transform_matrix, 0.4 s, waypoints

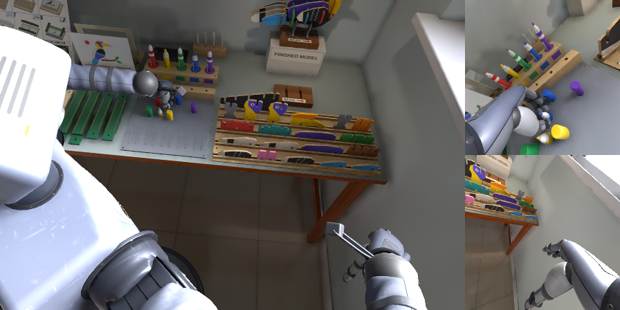R 436 -427 994, 0 0 -100, 100 0 0, 96, tips 15 -12 123, 21 106 124, 4 106 125, -13 107 122, -28 104 102. L 507 345 812, 0 0 -100, -82 -57 0, 11, tips 15 -34 124, 24 -60 125, 7 -59 126, -10 -40 66, -21 -39 59. Base. Camera 79 -320 1649, 44 34 -83, 69 -72 6
right matrix: -0.001 1.000 0.000 0.436 1.000 0.001 0.001 -0.427 0.001 0.000 -1.000 0.994; gripper: 0.096; thumb: 0.015 -0.012 0.123; index: 0.021 0.106 0.124; middle: 0.004 0.106 0.125; ring: -0.013 0.107 0.122; little: -0.028 0.104 0.102
left matrix: 0.568 -0.823 -0.003 0.507 -0.823 -0.568 0.001 0.345 -0.002 0.002 -1.000 0.812; gripper: 0.011; thumb: 0.015 -0.034 0.124; index: 0.024 -0.060 0.125; middle: 0.007 -0.059 0.126; ring: -0.010 -0.040 0.066; little: -0.021 -0.039 0.059
base: 0.000 0.000 0.000

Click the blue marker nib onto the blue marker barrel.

left matrix: 0.526 -0.850 0.005 0.522 -0.850 -0.526 0.002 0.349 0.001 -0.005 -1.000 0.842; gripper: 0.010; thumb: 0.015 -0.033 0.124; index: 0.024 -0.054 0.125; middle: 0.007 -0.059 0.125
